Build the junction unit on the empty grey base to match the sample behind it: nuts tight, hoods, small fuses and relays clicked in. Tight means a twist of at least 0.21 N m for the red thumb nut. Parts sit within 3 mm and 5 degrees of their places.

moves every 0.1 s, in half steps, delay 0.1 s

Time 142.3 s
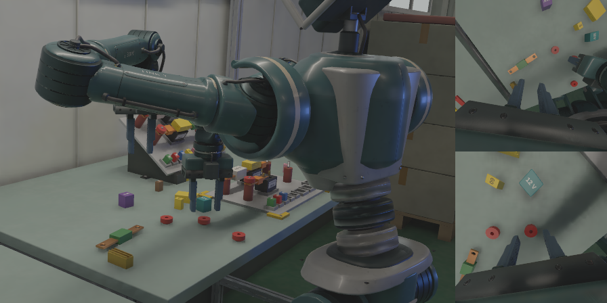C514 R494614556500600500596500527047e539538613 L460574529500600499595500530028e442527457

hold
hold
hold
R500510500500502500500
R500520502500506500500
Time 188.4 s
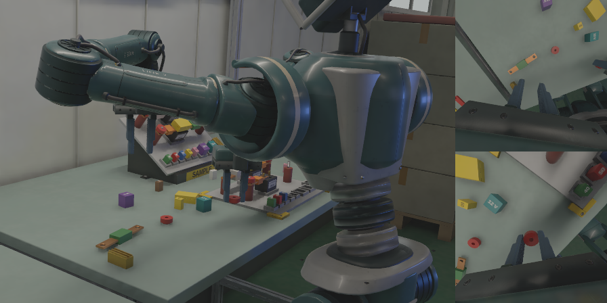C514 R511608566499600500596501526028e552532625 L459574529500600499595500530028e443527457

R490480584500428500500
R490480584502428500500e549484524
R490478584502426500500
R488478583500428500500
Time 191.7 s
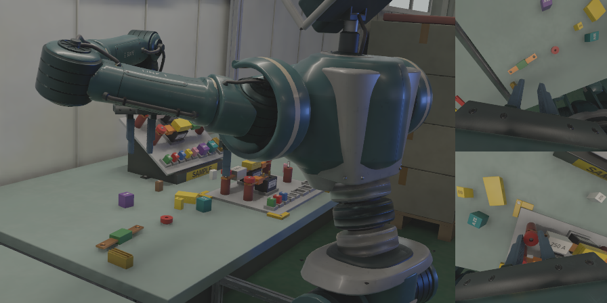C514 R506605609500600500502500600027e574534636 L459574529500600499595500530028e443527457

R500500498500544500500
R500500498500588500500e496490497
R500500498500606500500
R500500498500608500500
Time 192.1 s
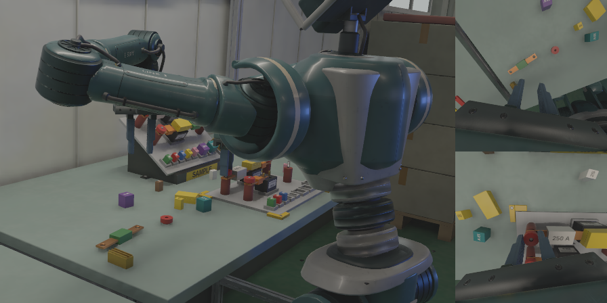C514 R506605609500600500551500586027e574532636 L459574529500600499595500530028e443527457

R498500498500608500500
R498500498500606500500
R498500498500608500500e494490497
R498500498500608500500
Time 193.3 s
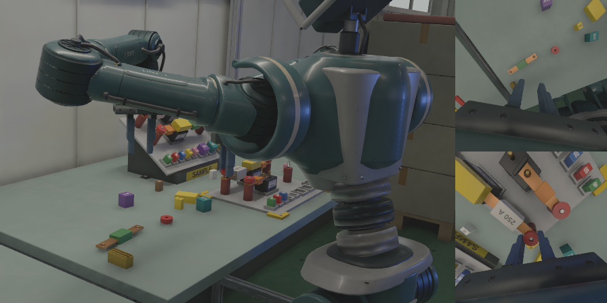C514 R506605609500600500532500405027e573529635 L459574529500600499595500530028e443527457

R498500498502610500500
R498500498502608500500
R498500498502608500500
R498498498502608500500e495486495
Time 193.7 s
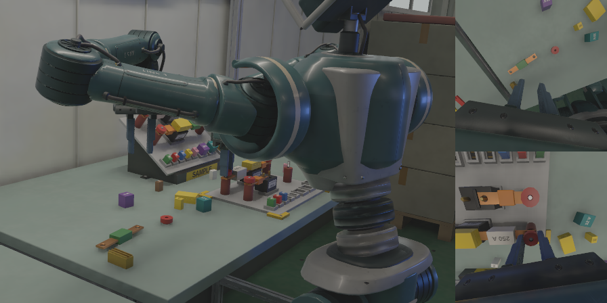C514 R506605609500600499454500411027e573528635 L460574529500600499595500530028e443527457

R498498498502608500500
R498498498500608498500
R498498498500608498500
R498498498500608498500
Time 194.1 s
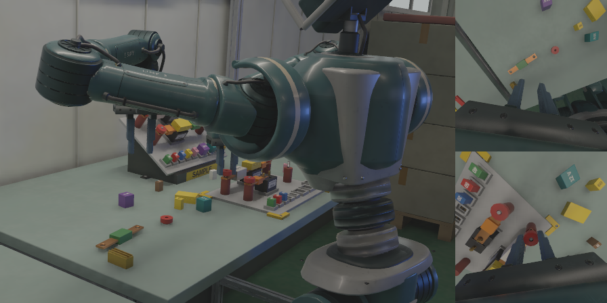C514 R506605609500600499405500470027e572526634 L460574529500600499595500530028e443527457

R498498498500610498500e495484495
R498498498500608498500
R498498498500608498500
R500498498500600500500
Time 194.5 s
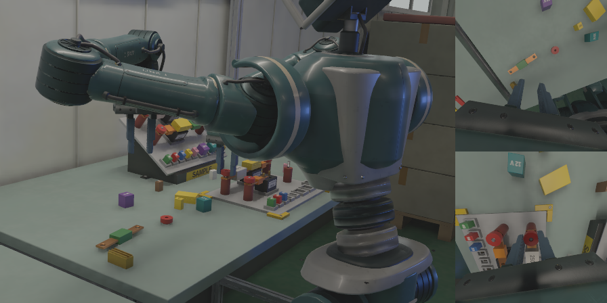C514 R506605609500600500412500547027e572523633 L459574529500600499595500530028e443526457

R500498498500564500500
R500498498500524500500
hold
hold
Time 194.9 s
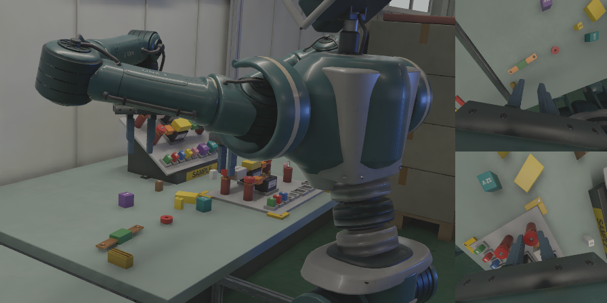C514 R506605609500600500437500577027e571522633 L459574529500600499595500530028e443527457

R498498498500500500510
hold
hold
hold
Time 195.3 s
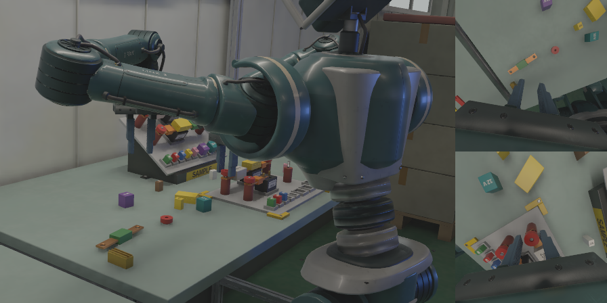C514 R506605609500600500437500577037e571522633 L459574529500600499595500530028e443527457

R502500502500492500500
R502500500500454500500
R500500500500412500500e502508502
R500502500500392500500
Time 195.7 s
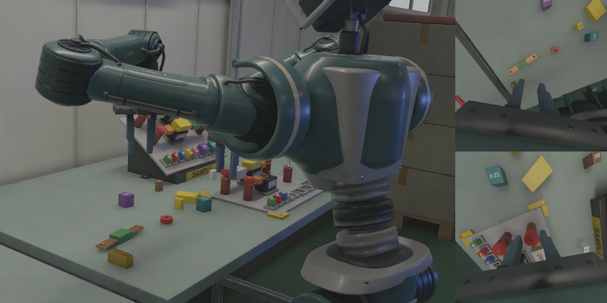C514 R506605609500600500415500553037e572523633 L459574529500600499595500530028e443527457

R500500500500390500500
R500500500500388500500
R500500500500390500500e502506502
R500500500500390500500
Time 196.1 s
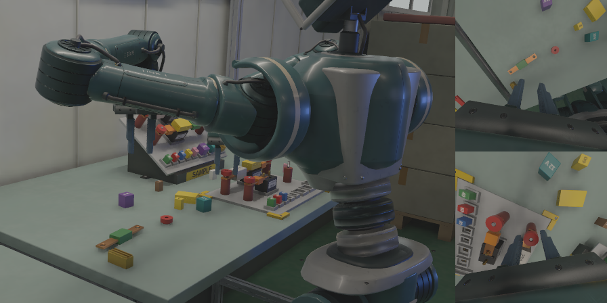C514 R506605609500600500401500484037e572525634 L459574529500600499595500530028e443527457

R498500500500388500500
R500500500500388500500
R500500500500390502500
R500500500500390502500e506506503
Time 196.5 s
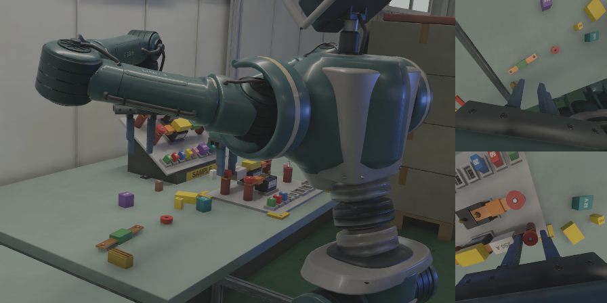C514 R506605609499600500453500412037e573528635 L459574529500600499595500530028e443527457

R500500500500388500500
R500500500500388500500
R500500500500388500500
R500500500500388500500e498504500
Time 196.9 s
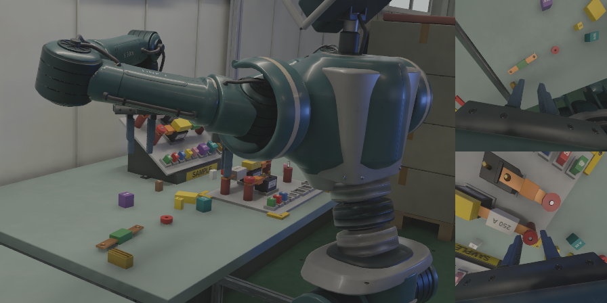C514 R506605609499600500533500406037e573530635 L459574529500600499595500530028e443527457

R500500500500388500500
R500500500500390500500
R500500500500390500500
R500500500500388500500
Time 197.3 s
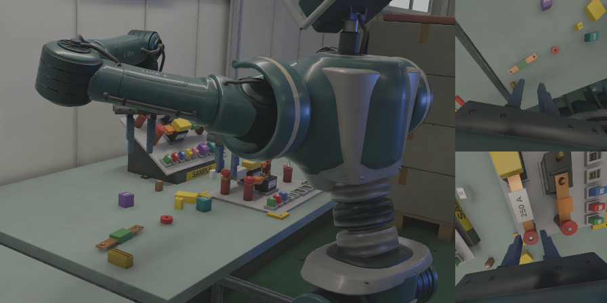C514 R506605609499600500592501460037e574531635 L459574529500600499595500530028e443527457

R500500500498388500500e500500500
R500500500498388500500
R498500500500390500500
R500502500500390500500
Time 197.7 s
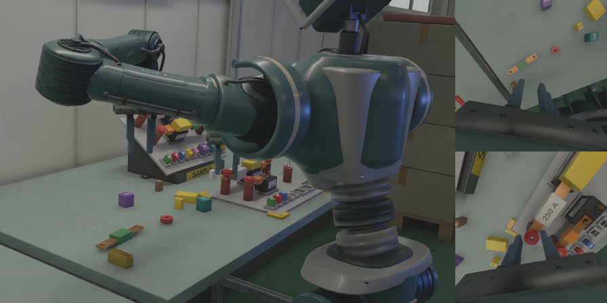C514 R506605609500600499591500540037e574532636 L459574529500600499595500530028e443527457

R500500500500388500500
R500500500500390500500
R500500500500390500500e500500500
R500500500500390502500
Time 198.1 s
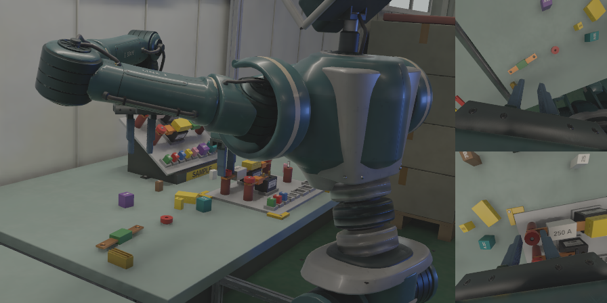C514 R506605609500600499533500595037e574533636 L459574529500600499595500530028e443527457

R500500500500396502500
R500500500500434500500
R500500500500476500500
hold
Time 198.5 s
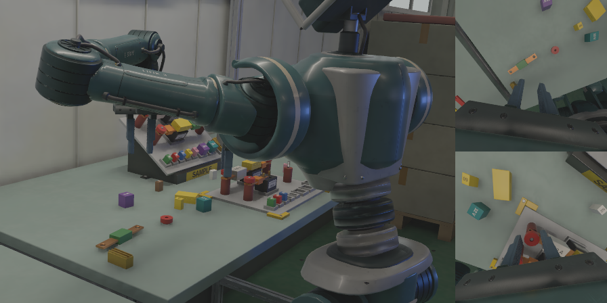C514 R506605609500600499483500599037e574534636 L459574529500600499595500530028e443527457

R500500500500500500463
hold
hold
hold
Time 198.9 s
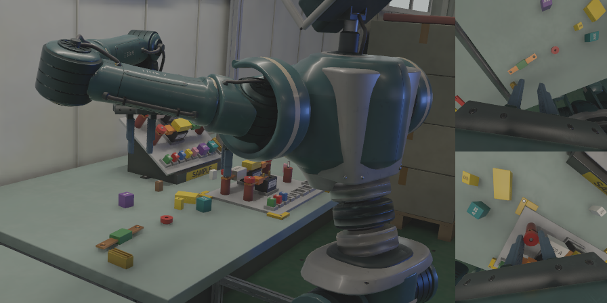C514 R506605609500600500483500599029e574534636 L459574529500600499595500530028e443527457

hold
hold
R500500498500546500500
R500500498500592500500e496490497
R500500498500610500500
